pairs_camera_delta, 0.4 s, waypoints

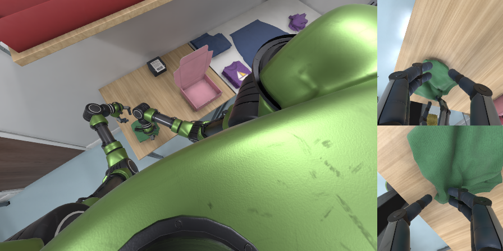R -247 51 883, -1 28 96, -17 -95 28, 30, tips 0 -24 145, 12 23 147, -12 24 147. L -416 -62 858, 13 28 95, 50 -85 18, 30, tips 0 24 145, 12 -23 147, -12 -23 147. Base. Camera 1700, 0 -31 -95

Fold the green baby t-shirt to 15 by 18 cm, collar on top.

R: position x=+16 y=-26 z=-39 rotation rx=+3.1 ry=+4.1 rz=+24.2 grip=-1 thumb thumb_x=+0 thumb_y=+0 thumb_z=+0 index index_x=+0 index_y=+0 index_z=+0 middle middle_x=+0 middle_y=+0 middle_z=+0 | L: position x=+31 y=-15 z=+6 rotation rx=-1.3 ry=+0.4 rz=+10.4 grip=+1 thumb thumb_x=+0 thumb_y=+0 thumb_z=+0 index index_x=+0 index_y=+0 index_z=+0 middle middle_x=+0 middle_y=+0 middle_z=+0 | base forward=+0 left=+0 turn_left=+0.0
